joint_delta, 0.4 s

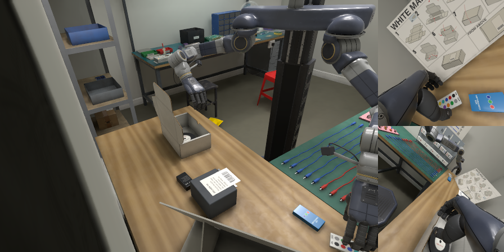R joints 76 76 -84 99 112 -74 -58, 418 -240 154, 2 8 -100, 23 97 8, 29, tips 15 25 124, 21 69 126, 4 68 125, -13 69 121, -28 71 109. L joints 53 61 -63 64 43 -62 15, 631 416 73, 0 0 -100, -98 -22 0, 62, tips 15 -9 125, 21 -85 126, 4 -85 125, -13 -86 122, -28 -88 109. Torso joints 541. Base. Camera 1132 356 637, -61 -58 -54, -65 76 -7

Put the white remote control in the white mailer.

R500500500500500500500499t501499500i500500500m500500499r500500500l500499500 L507472498466496544466499t500501500m500501500r500500500l500500500 B500500500
